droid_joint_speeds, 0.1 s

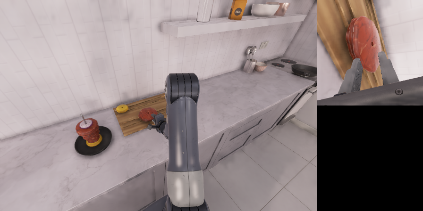R joints 25 48 110 -32 -50 103, 588 -144 84, 94 1 -35, 35 0 94, 30. Torso joints 579. Base. Camera 17 114 701, 69 -36 -63, -46 -89 0

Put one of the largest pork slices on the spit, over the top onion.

[-0.04, 0.24, -0.11, 0.10, -0.10, -0.10, 0.73, 0.000, 0.000, 0.000, 0.00]
